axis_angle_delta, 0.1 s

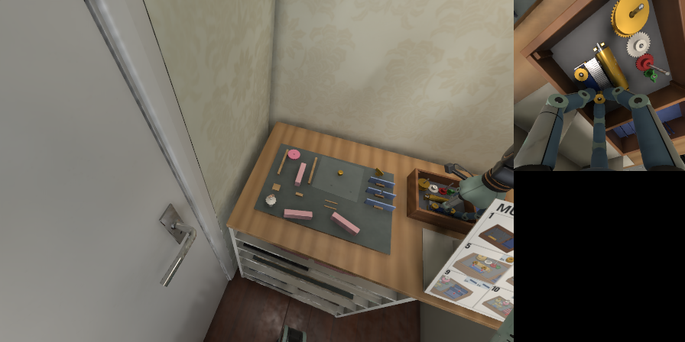R 539 -203 56, 0 0 -100, 48 -88 0, 14, tips 0 -15 147, 13 7 147, -14 8 147. Base. Camera 40 236 698, 54 20 -82, 36 -93 0

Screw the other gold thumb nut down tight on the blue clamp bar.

position: 0.0 0.0 0.2; rotation: 0.00 0.00 1.00 29.8; gripper: 2.0; thumb: 0.0 -0.4 0.0; index: 0.4 0.1 0.0; middle: -0.3 0.3 0.0
base: 0.0 0.0 0.0
